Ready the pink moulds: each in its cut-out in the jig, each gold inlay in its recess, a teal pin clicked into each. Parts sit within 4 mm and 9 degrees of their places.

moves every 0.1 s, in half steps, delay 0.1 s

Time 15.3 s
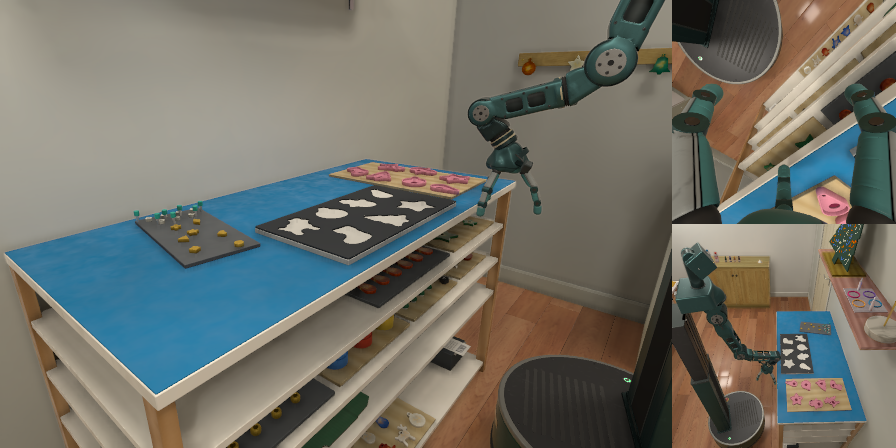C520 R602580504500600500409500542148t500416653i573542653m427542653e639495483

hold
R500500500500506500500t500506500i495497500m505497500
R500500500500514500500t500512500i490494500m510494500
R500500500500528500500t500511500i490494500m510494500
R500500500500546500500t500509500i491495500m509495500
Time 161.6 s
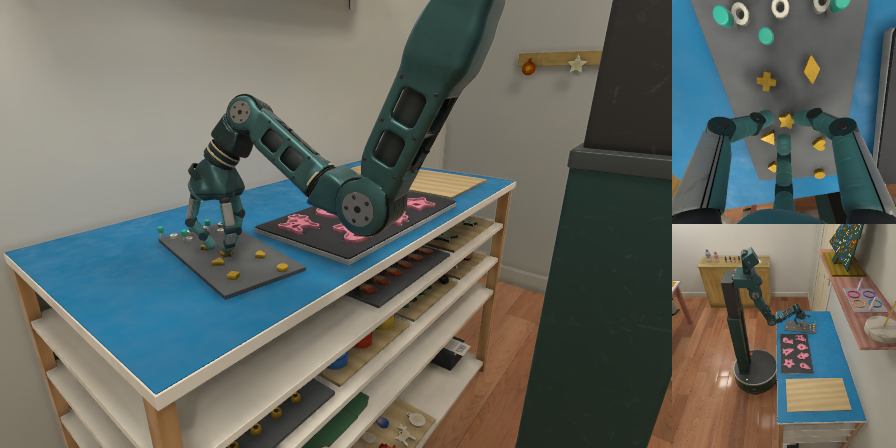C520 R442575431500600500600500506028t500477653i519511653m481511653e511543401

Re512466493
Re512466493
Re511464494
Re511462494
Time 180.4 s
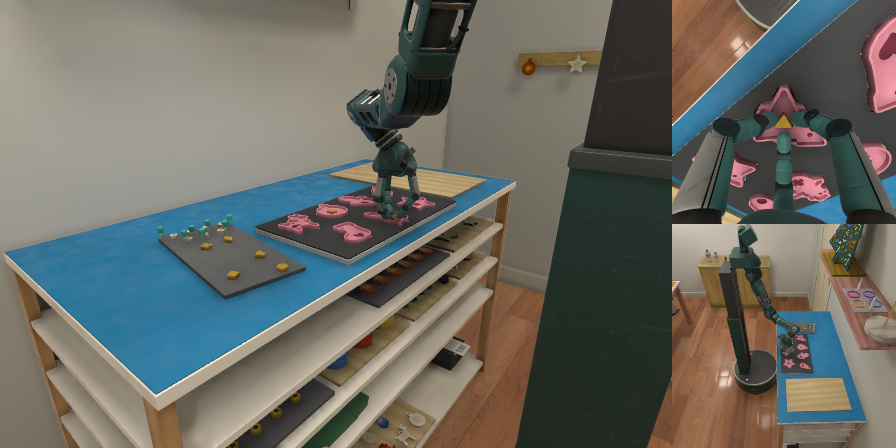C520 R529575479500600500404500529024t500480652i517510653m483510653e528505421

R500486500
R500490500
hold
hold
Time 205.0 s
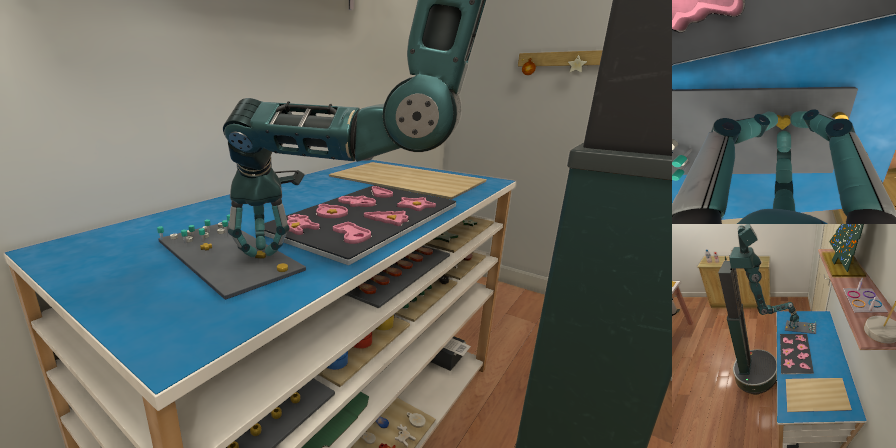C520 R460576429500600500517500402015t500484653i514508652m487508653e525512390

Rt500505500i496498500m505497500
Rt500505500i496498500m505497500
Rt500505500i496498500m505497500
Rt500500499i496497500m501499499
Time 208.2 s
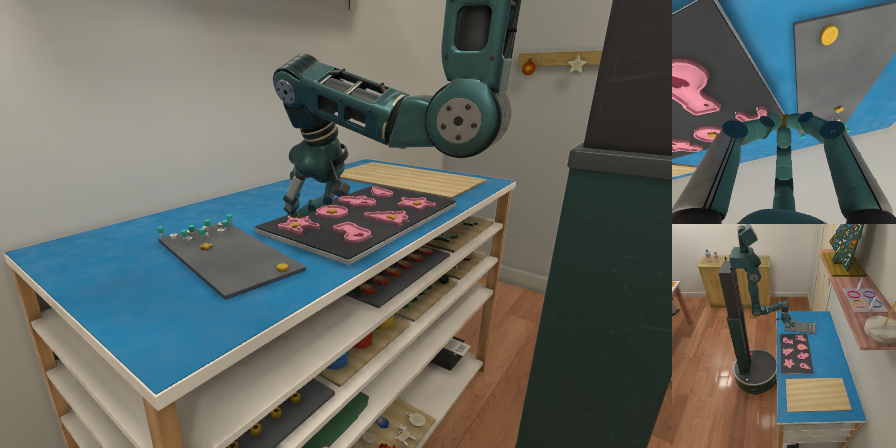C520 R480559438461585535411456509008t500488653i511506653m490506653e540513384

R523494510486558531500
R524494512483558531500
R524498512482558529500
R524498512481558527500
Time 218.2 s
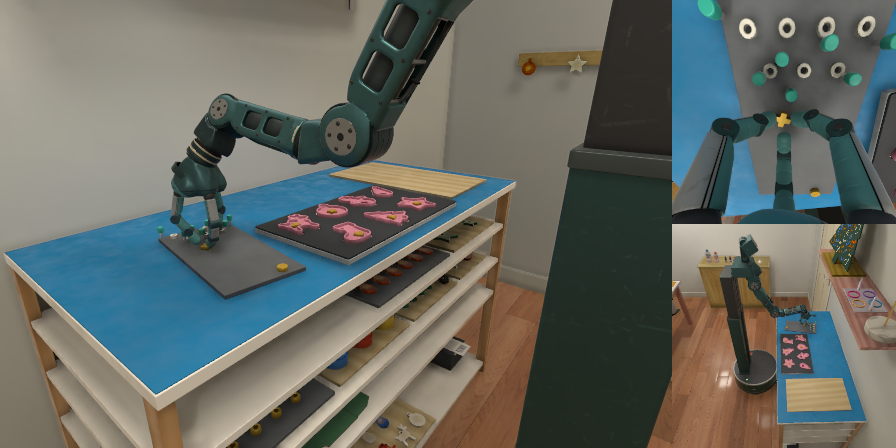C520 R432576439500600500598500517021t500481653i516509653m484509652e504521406

hold
Rt500504500i497498500m502499500
Rt500506500i495497500m504498500
Rm504497500
Rt500506500i495497500m504497500
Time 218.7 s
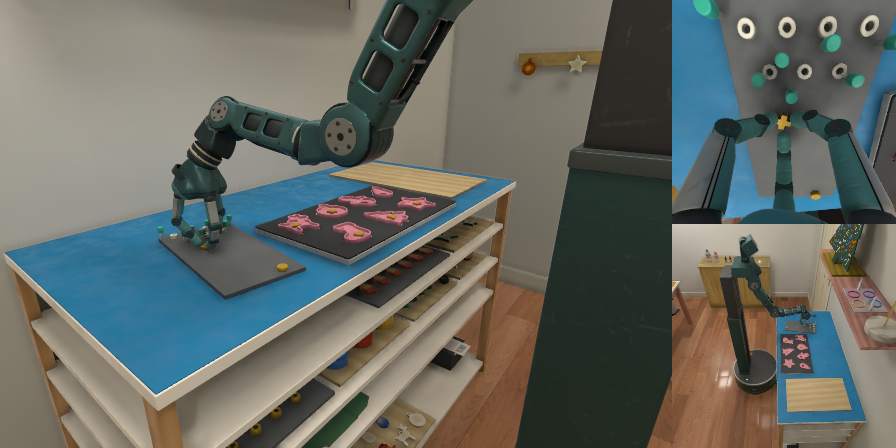C520 R431576439500600500598500517015t500485653i513508653m486508653e504521406

Rt500506500i495497500m505497500
Rt500506500i495497500m505497500
Rt500506500i499499499m505497500
Rt500502498i495497497m503498498
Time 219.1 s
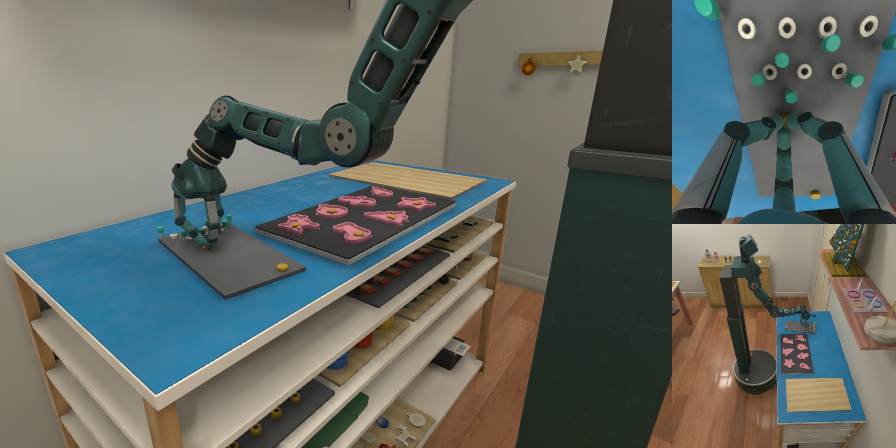C520 R431576439500600500598500517006t500490653i510506654m489506653e504521407

Rt500505496i491495494m507496495
Rt500507495i489493494m509495494
hold
hold
R500492500
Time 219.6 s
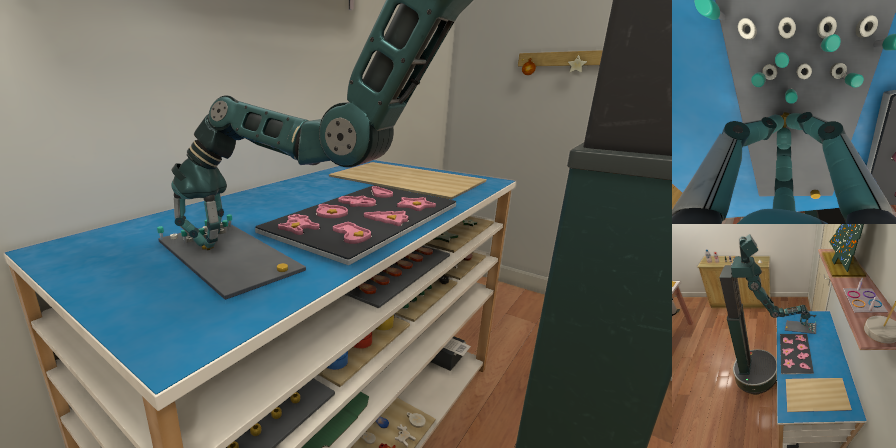C520 R431576439500600500599500517006t500490653i510506654m489506653e504521407

R500482500
R504466505500502500500t500506497i490494494m508495495
R514456512500504500500
R534462527500510500500t500507497m509495495
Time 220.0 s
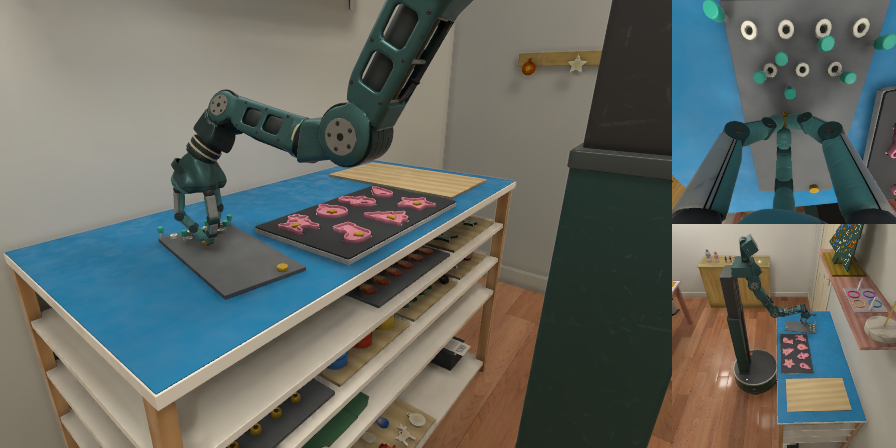C520 R432571440500600500599500516006t500490653i510506654m489506653e505521407

R553476545500516500500
R572490563499522498500
R586496575499526498500
R594502579500528500500
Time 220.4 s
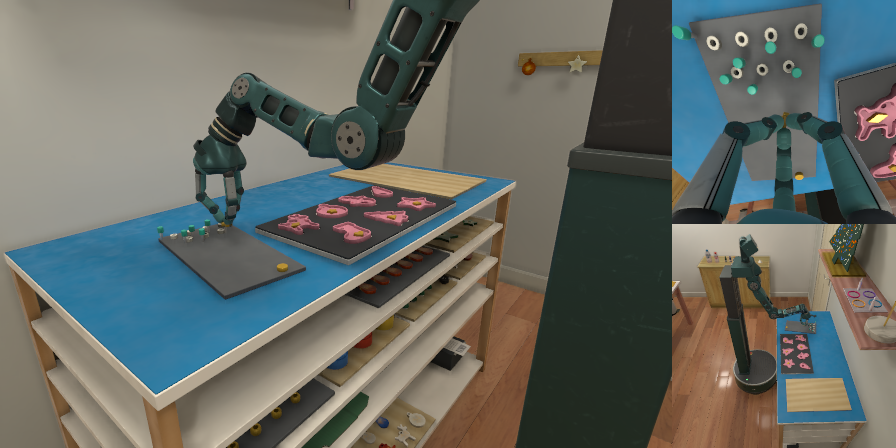C520 R445567451500600500600500503006t500490653i510506654m489506653e512523409

R594500582500530500500i489494494
R595500581500530500500m510494495
R594500582502528499500
R595502583500528497500
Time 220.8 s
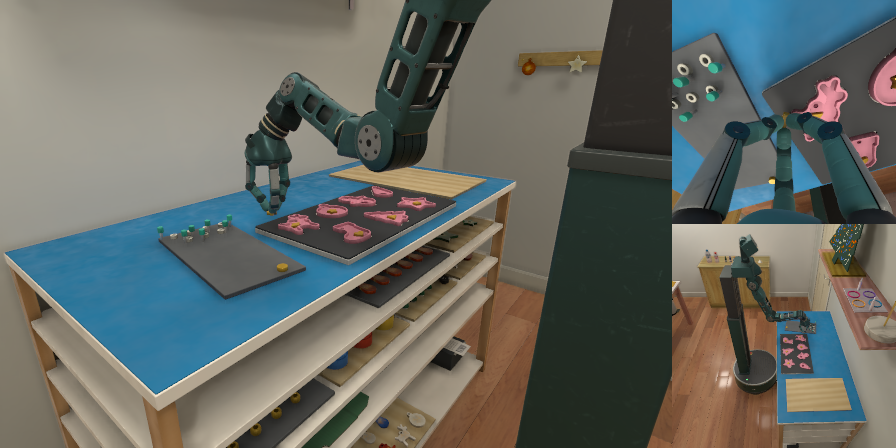C520 R466567468499600499598501481006t500490653i510506654m489506653e520524413

R594500582500528497500
R594500582502530499500
R595500583502530499500
R595500583502528499500
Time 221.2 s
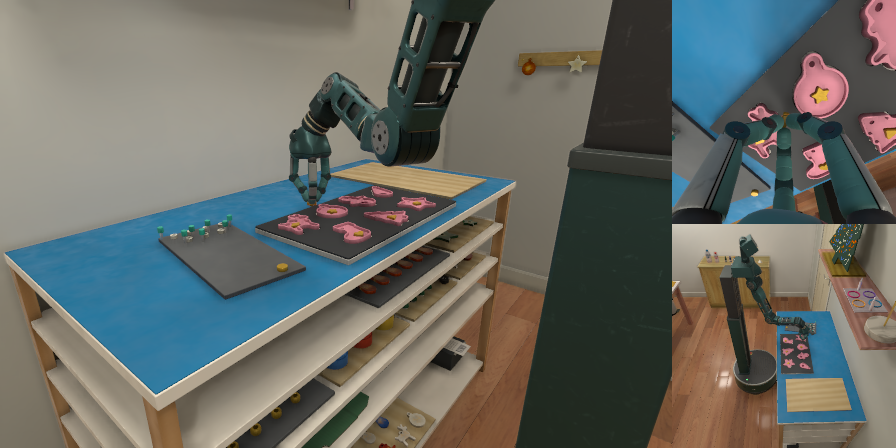C520 R486567486500600499592500460006t500490653i510506654m489506653e526522420

R594498582502528499500
R589500576500528500500
R580502567500526500500
R562508554502520499500
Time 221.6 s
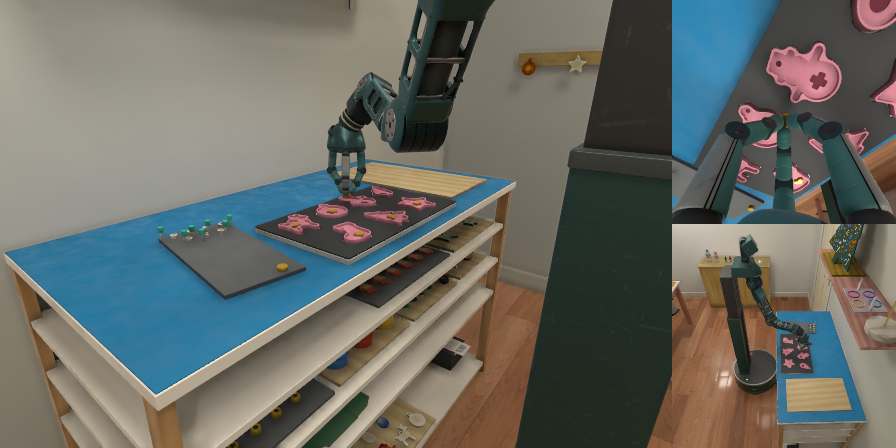C520 R506567503499600499581500442006t500491653i510506654m489506653e532518430

R543514535502512499500
R522518518502506499500
R508518507
hold
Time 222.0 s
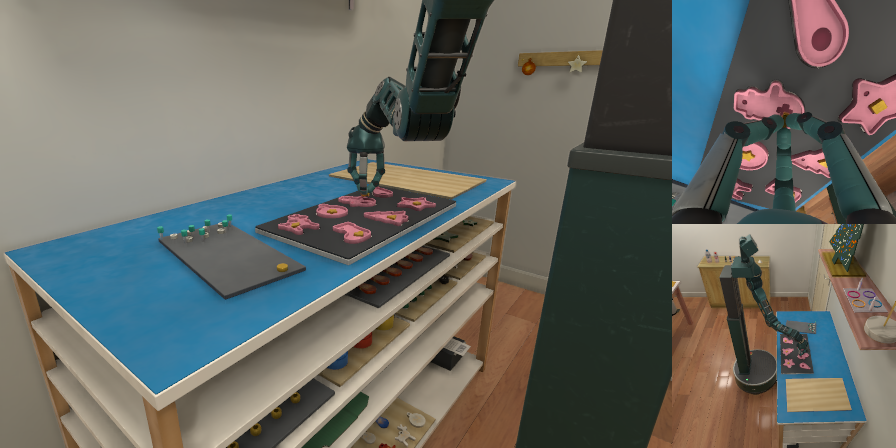C520 R514570510500600499576500435006t500490653i510506654m489506653e534516433

hold
R500500500
hold
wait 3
R497508500
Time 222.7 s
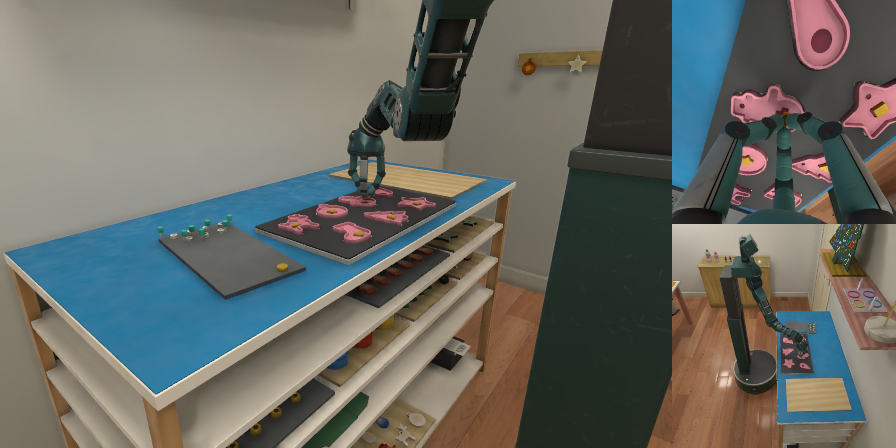C520 R514571510500600500576500435006t500490653i510506654m489506653e534516433

R497514500500498500500
R497514500
R500510500
R500506500
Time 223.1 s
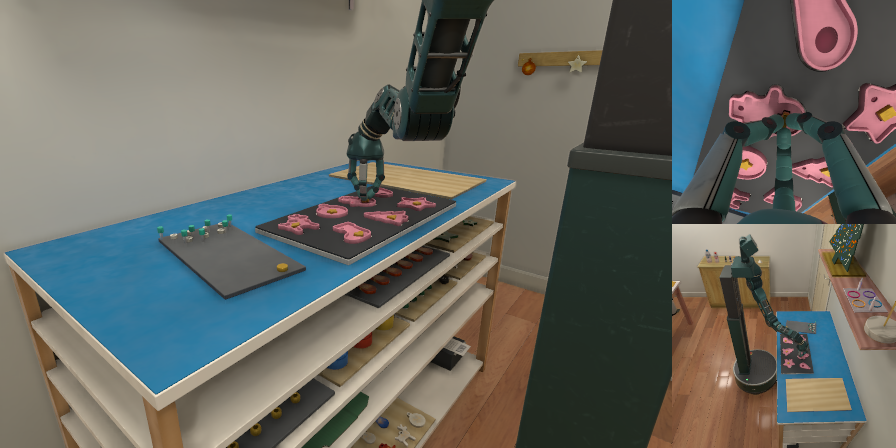C520 R514574510500600500577500436006t500490653i510506654m489506653e534516433

R500506500t500507496
Rt500504497i492496495m507496496
Rt500499499i498499498m502499498
Rt500495500i502501499m498501499
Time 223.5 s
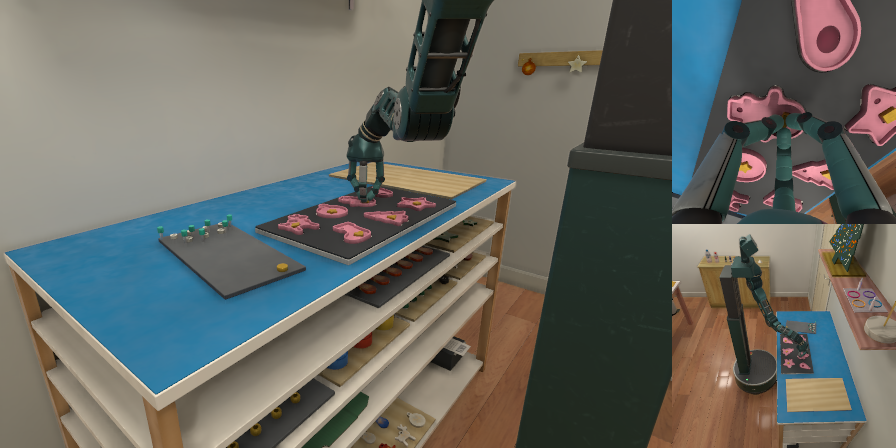C520 R514574510500600500577500436007t500490652i510506653m489506653e534516433

Rt500494500i503502499m497502499
Ri504502500
Ri502501500
hold
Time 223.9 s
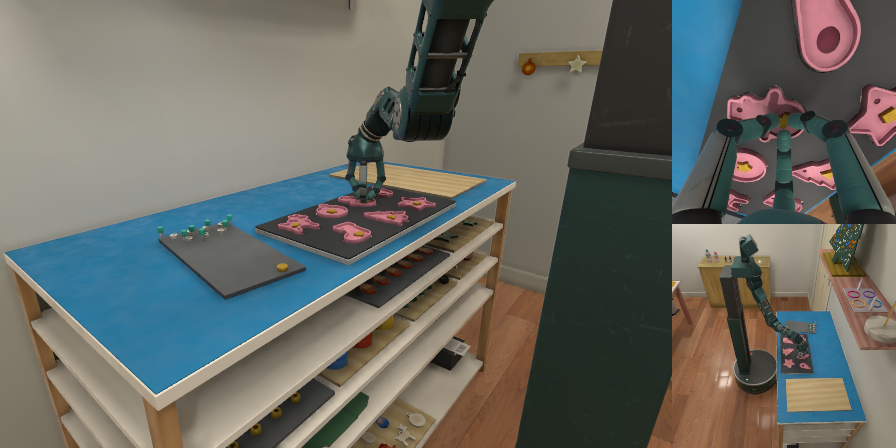C520 R514574510500600500577500436015t500484652i513508652m486508652e534516433

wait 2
R500498500t500497500i503502500m497502500
R500494500t500494500i505503500m495503500
R500490500t500495500
R500488497
R500486497
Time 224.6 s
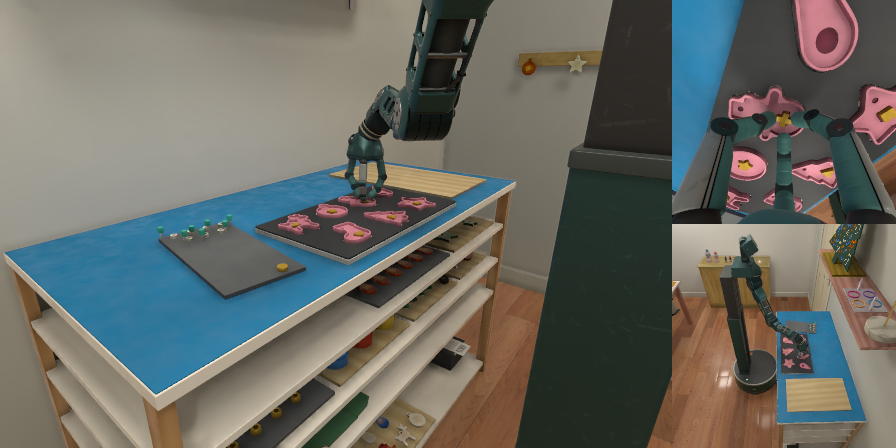C520 R514573510500600500577500436025t500479652i517510652m482510652e534516433

hold
hold
hold
R498490501i499499500
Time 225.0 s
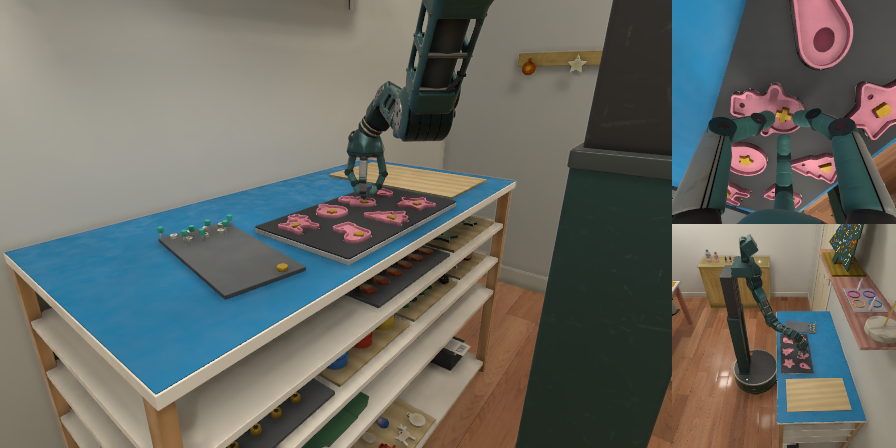C520 R514571510500600500577500436026t500479652i518511653m481511652e534516432

R499480498t500503499i495497498m505497498
R495476491500498500500t500502500i498499500m501499500
R490482477500496500500t500501500i498499499m501499500
R479490450500494500500t500504499i495497498m504498499
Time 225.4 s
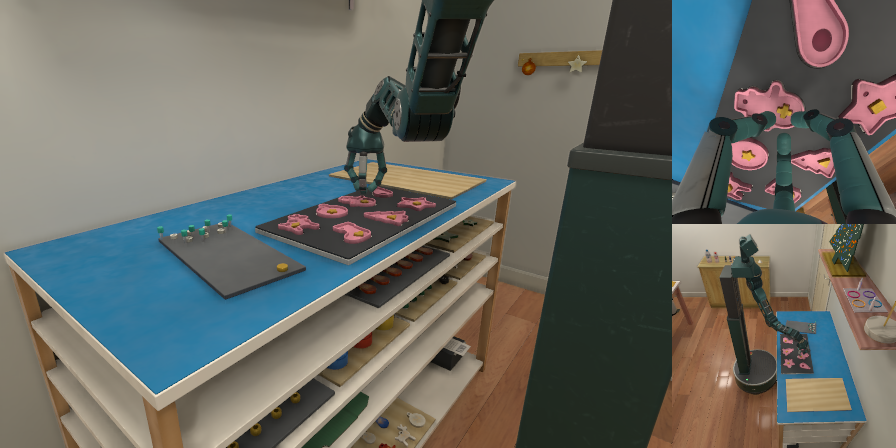C520 R513567508500600500577500437021t500481652i515509652m484510651e533517431

R468496423499490498500t500499500i500500501m499500500
R457500402499486498500t500503499i497498499m503498499
R452500388500486500500t500499501i503502501m499501501
R448500381498484501500t500502500i498499499m502499500
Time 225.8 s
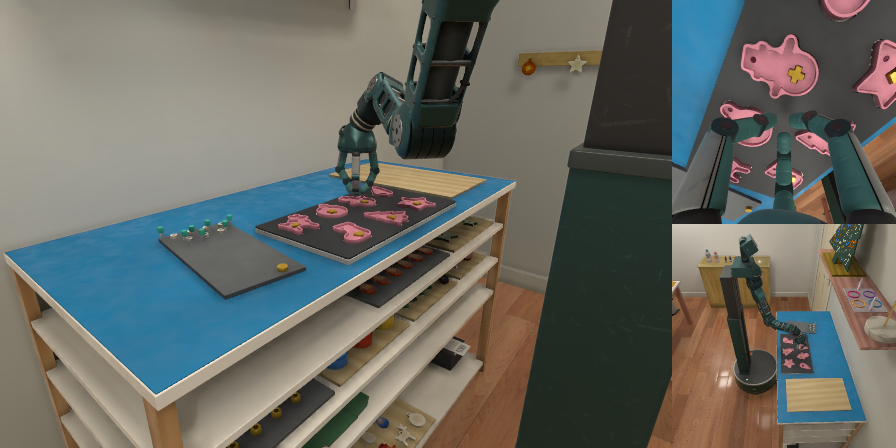C520 R506567491501600500582500443017t500482651i513508651m485509651e532525415

R448500381498484501500t500504498i494497497m506497497
R448502381498484501500t500499501i502501501m499500501
R448502381498484501500t500498501
R447500379497484500500
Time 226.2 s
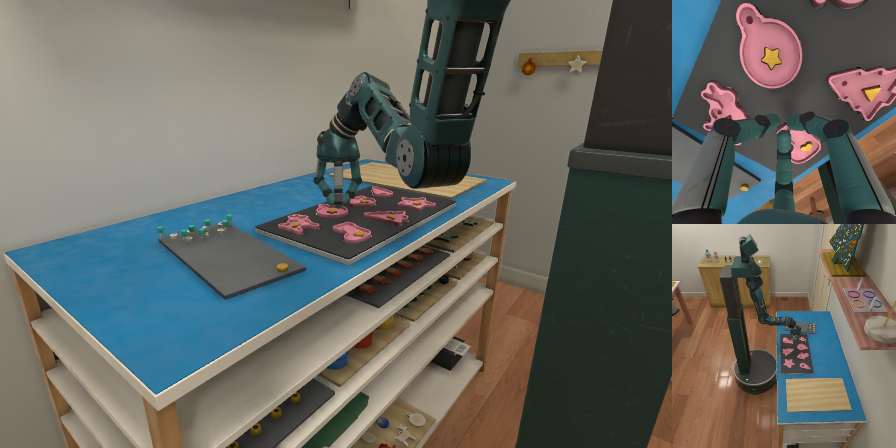C520 R494567465500600501588500453014t500483651i512507651m487508651e533530396

R448500381499484498500
R448500381498484501500
R448500381498484501500
R450500387498486501500
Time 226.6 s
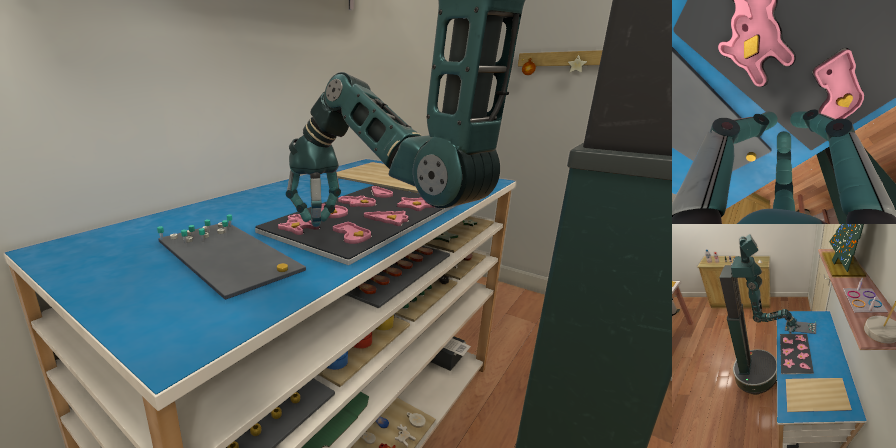C520 R483567438500600500593500464020t500482652i516509652m484509652e540531383

R455504396498486501500
R465516418498488501500
R475526441498492501500
R486526468
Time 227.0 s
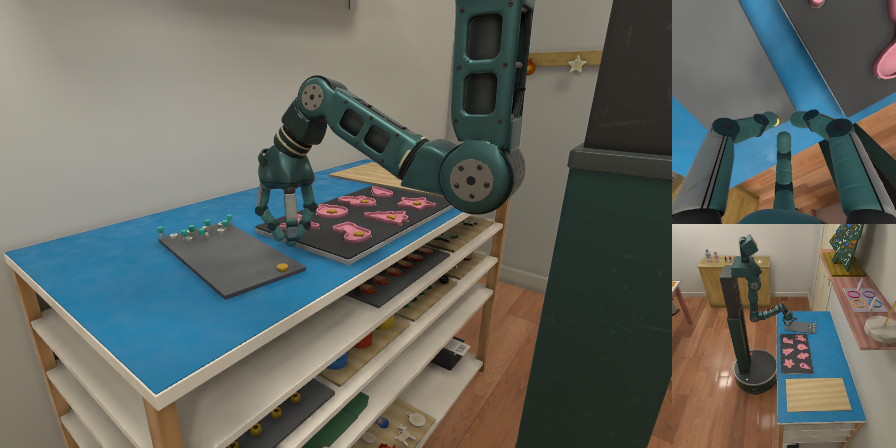C520 R474569418500600501596500473020t500482652i516509652m484509653e545530381

R494522489
hold
R500504500
hold
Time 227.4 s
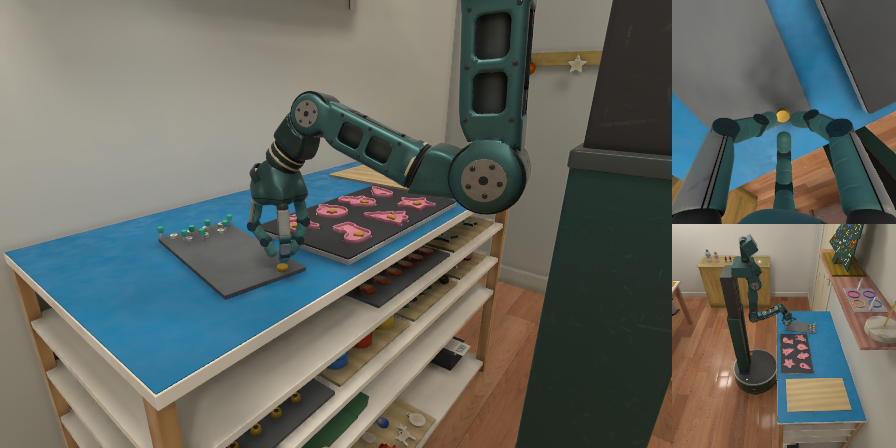C520 R473572415500600500597500474020t500482652i516509652m484509653e546530381

hold
hold
R500508500
R502516499
R502518499
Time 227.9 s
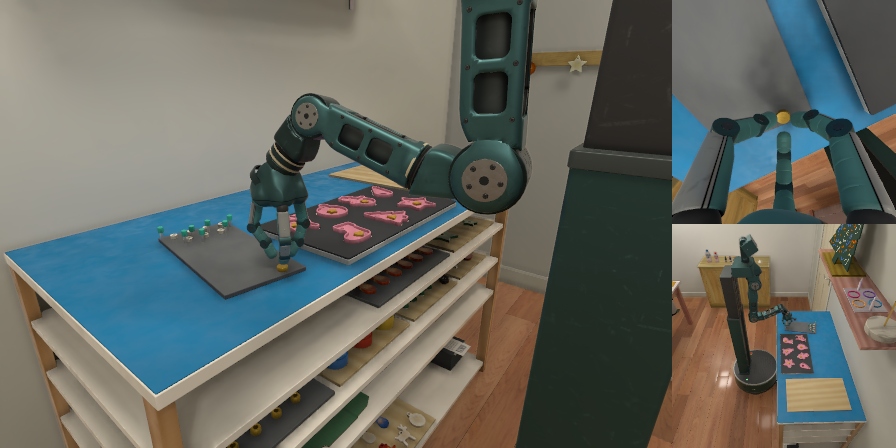C520 R473574415500600500597500474020t500482652i516509652m484509653e547530380

R502516499
R500510500
R500504500
hold
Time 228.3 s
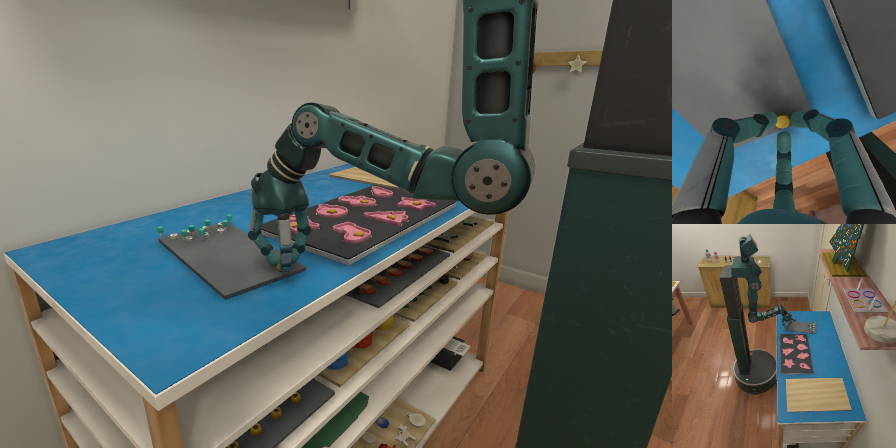C520 R473576415500600500597500474020t500482652i516509652m484509653e547530380

Rt500502500i498499500m502499500
Rt500505500i496498500m504497500
hold
Rt500505500i496498500m505497500
Rt500505500i496498500m505497500
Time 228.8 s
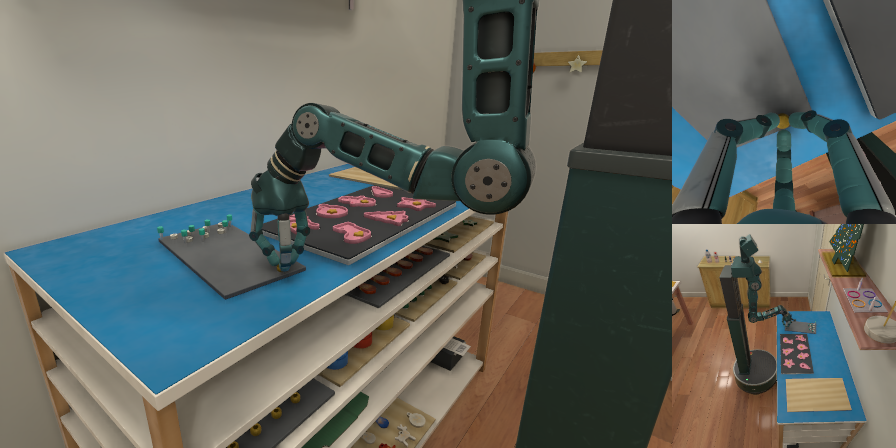C520 R473576415500600500597500474012t500486652i513507652m488507653e547530380

Rt500505500i496498500m505497500
Rt500505500i496497500m505497500
Rt500503500i495497500m505497499
Rt500503498i496498497m504498497
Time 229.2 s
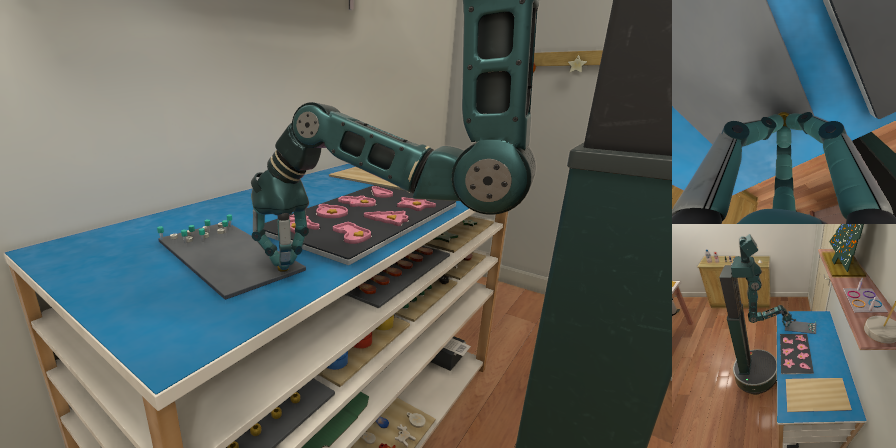C520 R473576415500600500597500474004t500490653i510506653m492505654e547530380

Rt500506496i492495494m508495494
Rt500507496i491495494m509495494
hold
hold
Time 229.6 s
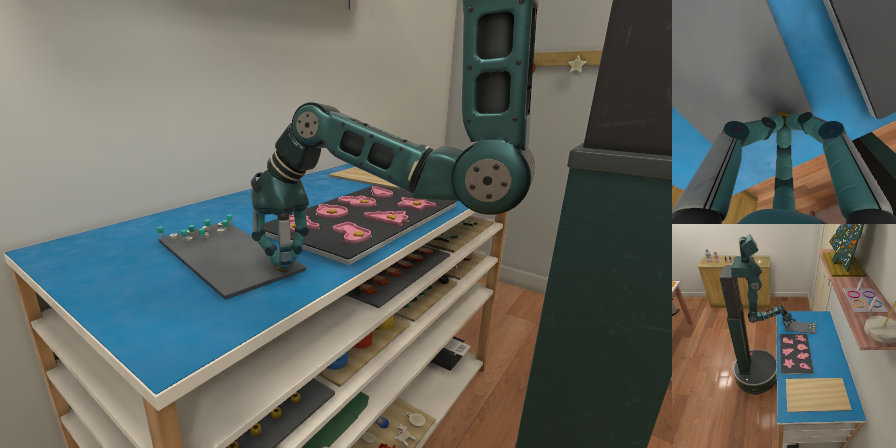C520 R473576415500600500597500474005t500490653i510506653m492505653e547530380

R500492500
R501480502
R502464509
R509456518500504500500
R520464543500510500500
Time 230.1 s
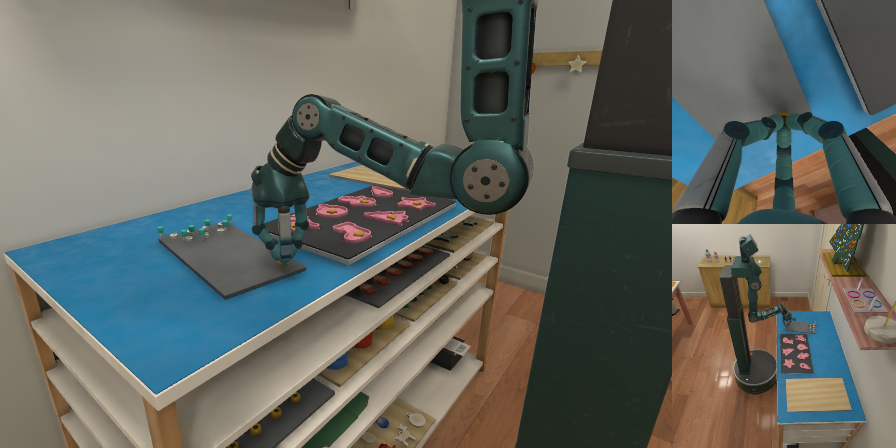C520 R473571416500600500596500474005t500490653i510506653m492505653e546530380

R531478567500516500500
R543490591500520500500
R550496608499524498500
R555500617500526497500
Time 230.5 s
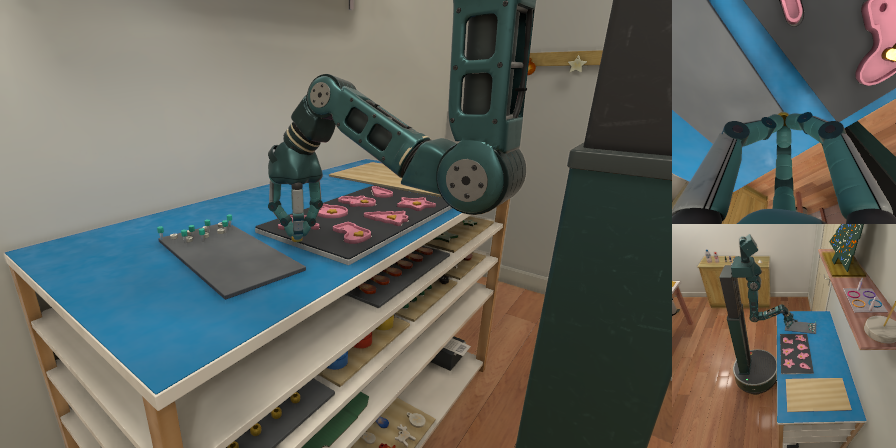C520 R481567432499600499592500462004t500490653i510506653m492505653e541531382

R555500617502526499500
R556500616502526499500
R555500617502526499500
R556500618502526499500
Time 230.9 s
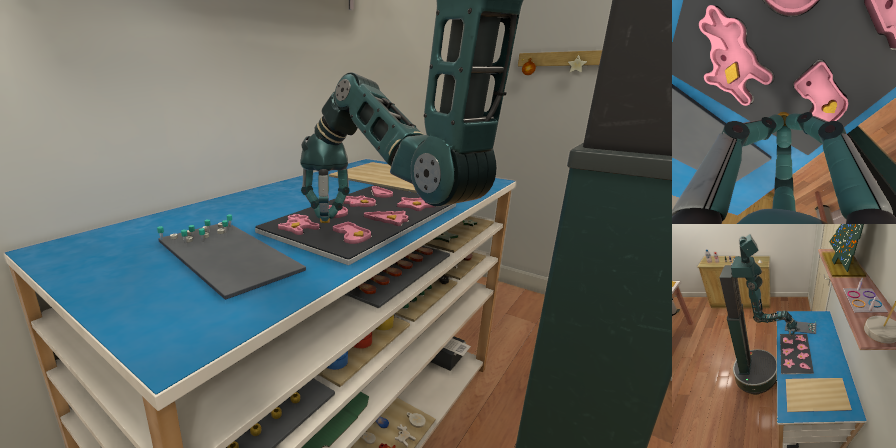C520 R494567457500600499583500444004t500490653i510506653m492505653e534530394

R555500617502526499500
R555500617502526499500
R555500617502526499500
R556500616502526499500
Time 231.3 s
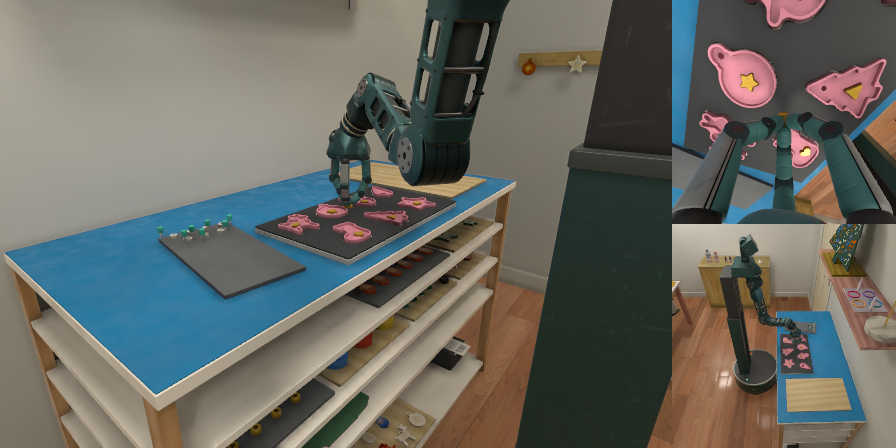C520 R506567483500600499571499429004t500490653i510506653m492505653e533526411

R555500617502526499500
R554500615502526499500
R554500615502526499500
R552500609503524500500
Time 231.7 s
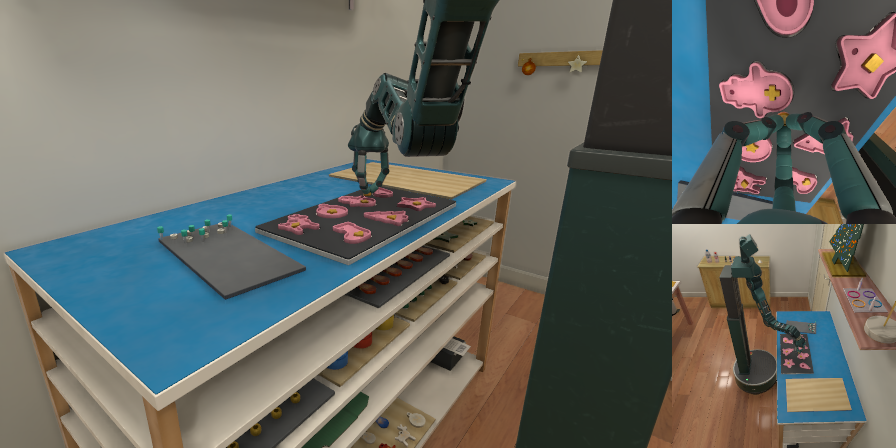C520 R518567508500600498555499417004t500490653i510506653m492505653e534517432

R545500601503522500500
R534506580502518499500
R523514556503512498500
R511520527504506499500
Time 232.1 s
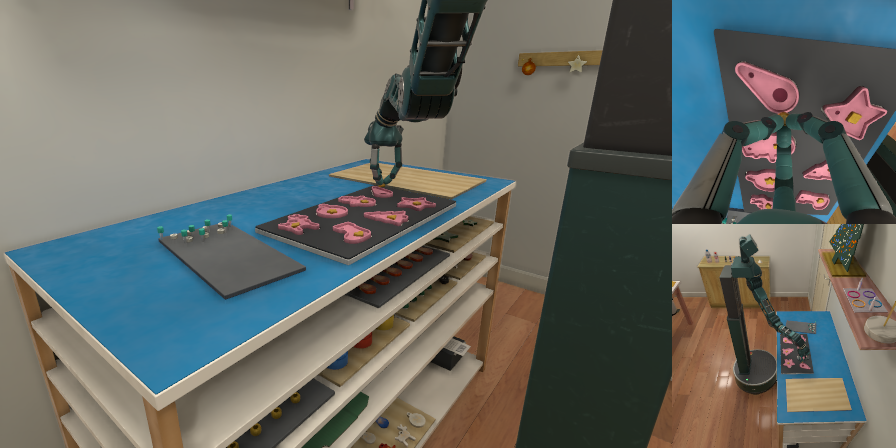C520 R528568528500600498542499409004t500490653i510506653m492505653e537504447

R503518510
R498512501
R498504501500500500500
R499500498
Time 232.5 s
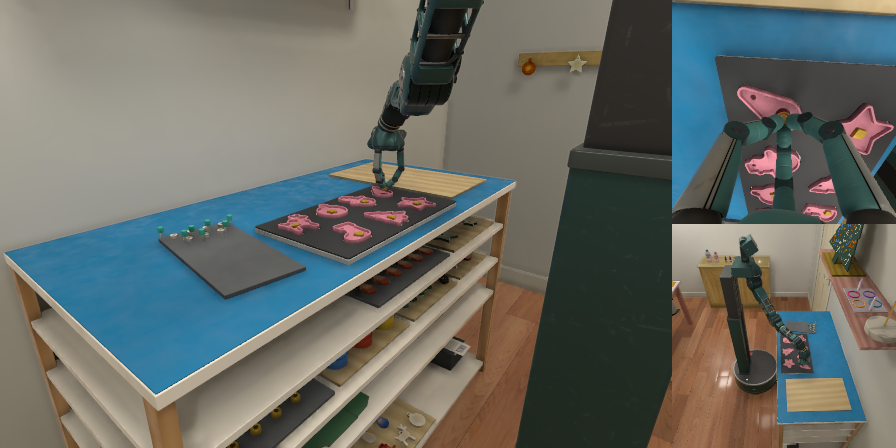C520 R529571530500600500541500409004t500490653i510506653m492505653e537502449

hold
hold
hold
hold
R499504498
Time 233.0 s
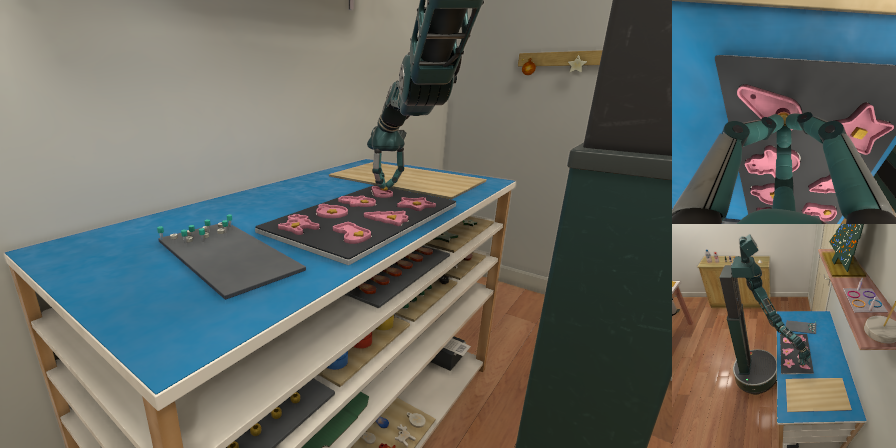C520 R529571530500600500541500409004t500490653i510506653m492505653e537502449

R496508498
R496510498
R497510500
R500510500
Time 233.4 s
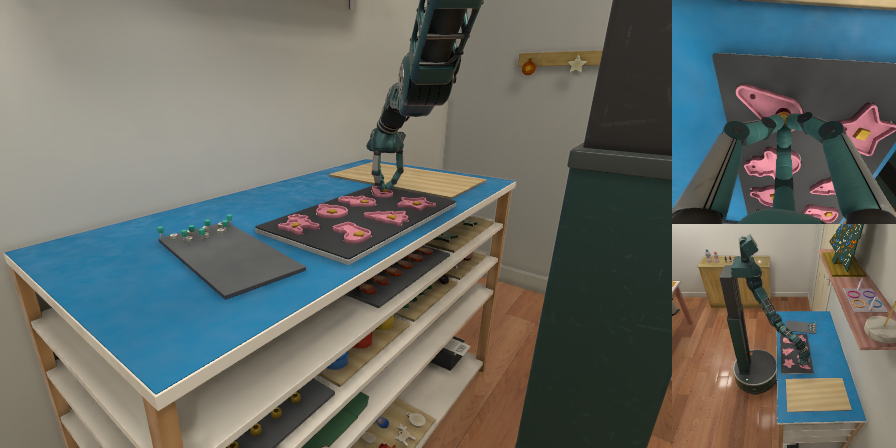C520 R528573530500600500541500409004t500490653i510506653m492505653e537502449

R500508500
R500506500
R500504500
R500502500t500504497i494496496m506497496
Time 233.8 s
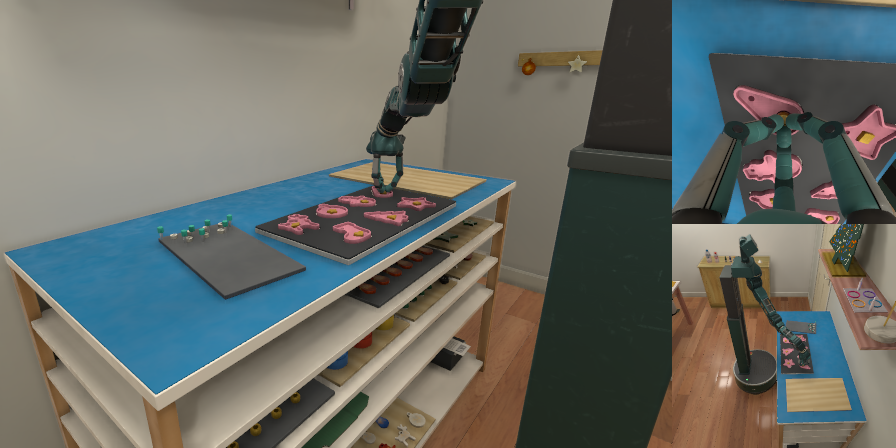C520 R528574530500600500541500409004t500490653i510506653m492505653e537502449

Rt500499499i499499498m500500498
Rt500495500i502501500m496502500
Ri503502500m495503500
Rt500496501
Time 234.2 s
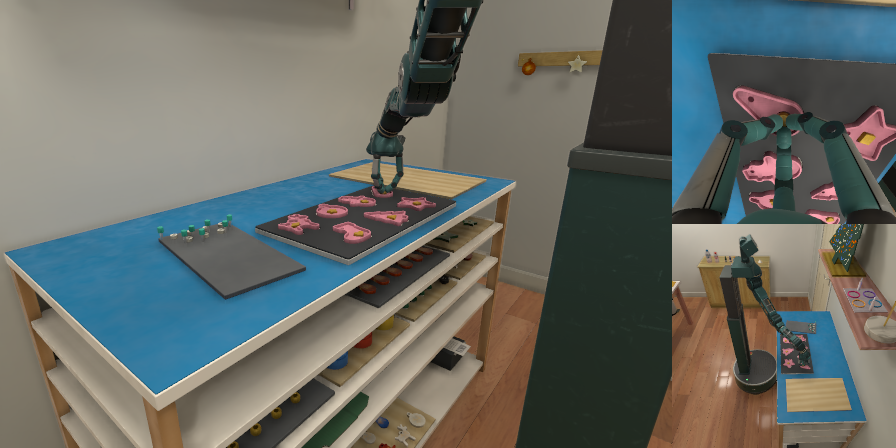C520 R528574530500600500541500409008t500487652i510506652m490506652e537501449

hold
Rm499500500
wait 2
Rt500498500i502501500m498501500
R500496500t500494500i505503500m495503500
R500490500
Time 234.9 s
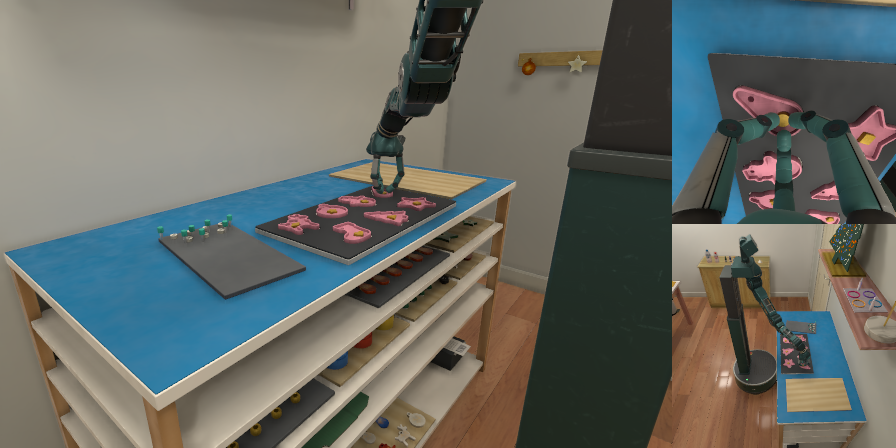C520 R528574530500600500541500409016t500484653i514508653m486508652e537502449

R500486500
R500486500
R500490500
hold
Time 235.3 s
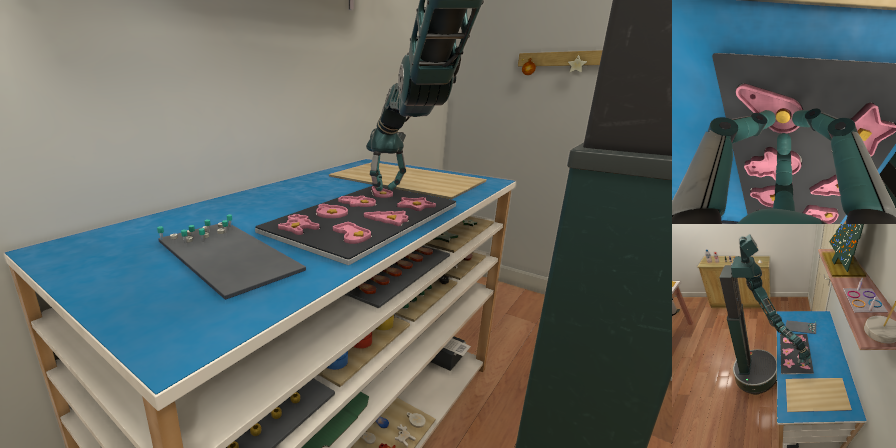C520 R528572530500600500541500409026t500479653i518510653m482510652e537502449

hold
hold
R500492500t500503499i498499499m502499499
R499480498t500506497i494496497m506497497
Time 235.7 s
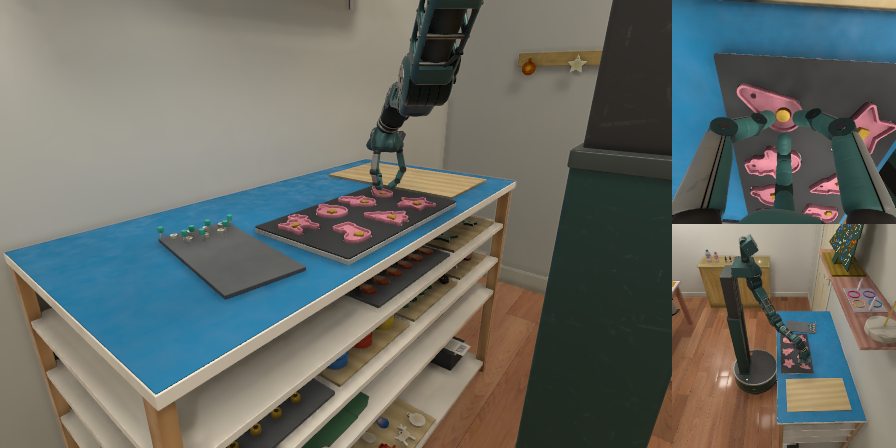C520 R528571530500600500541500409025t500479653i518510652m482510652e537502449

R498466497t500502499i499499499m501499499
R491458495500496500500t500503499i496498499m504498499
R475464484500490500500t500504499i495497498m505497498
R454476470500482500500
